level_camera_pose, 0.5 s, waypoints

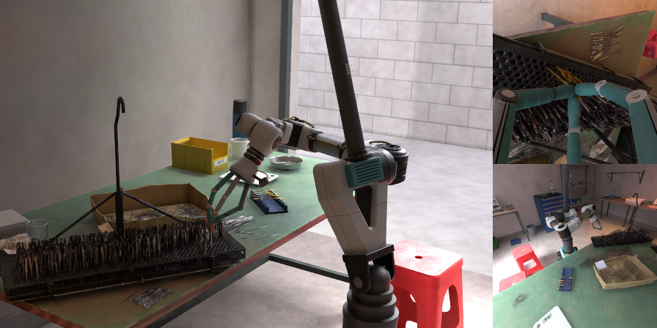R -90 673 1818, -54 79 -29, -76 -61 -24, 2, tips 0 -6 199, 6 3 200, -8 4 200. Base. Camera 843, 0 27 96, 100 -1 0
R478668705446579471424439476002t500500500i500500500m500500500 B500500500

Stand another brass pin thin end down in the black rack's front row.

R476670704446579471424439476000t500501500i496499499m504499498
